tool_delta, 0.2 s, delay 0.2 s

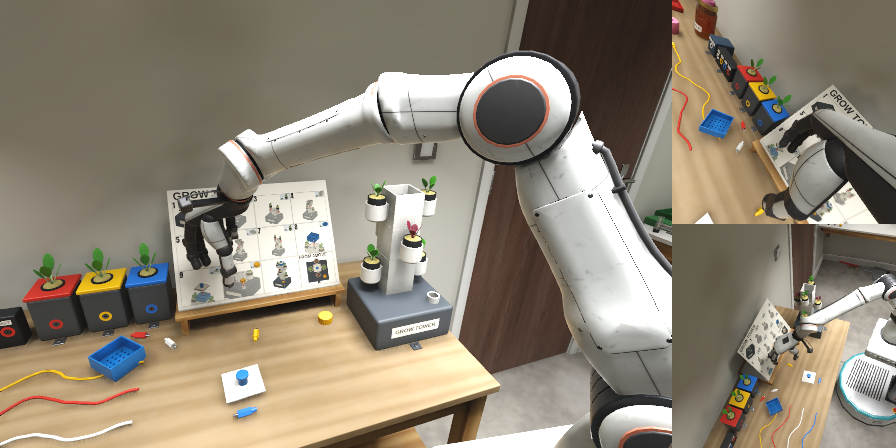R -254 403 672, 1 100 0, -73 1 68, 88, tips 21 11 177, 33 121 178, 9 121 178, -14 57 94, -30 56 85. Base. Camera 616, 1 39 92, 100 -3 0

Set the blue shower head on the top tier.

R579544556498501485501t500500500i500500500m500499500r500500500l501501499 B500500500
